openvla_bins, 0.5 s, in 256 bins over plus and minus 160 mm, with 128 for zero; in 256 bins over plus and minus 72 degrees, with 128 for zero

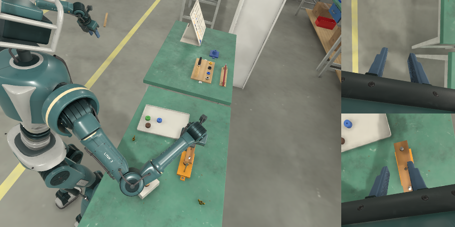R 97 127 1058, -1 28 96, 96 27 -7, 36. L -472 -493 1404, 8 29 95, 90 39 -20, 41. Base. Camera 1045, 14 -68 -72

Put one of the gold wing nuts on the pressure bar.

54 118 166 113 124 129 84 128 128 128 128 128 128 94 128 128 128
